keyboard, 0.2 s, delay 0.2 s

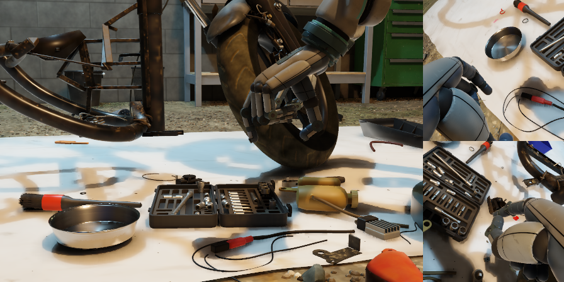R 202 112 1051, 6 100 -6, -100 7 7, 0, tips 32 78 94, 29 110 116, 5 29 74, -8 26 69, -19 28 64. L 99 102 673, 5 100 8, 100 -5 -5, 35, tips 15 -10 115, 15 -85 117, 7 -36 87, -9 -31 78, -18 -32 71. Camera 294, 0 16 99, 100 0 0

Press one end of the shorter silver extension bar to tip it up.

R> a10 f14 s5 k2 q1 l2 L> f11 w41 i2 q1 l2 x24 thumb 1 -6 -1 index 1 8 0
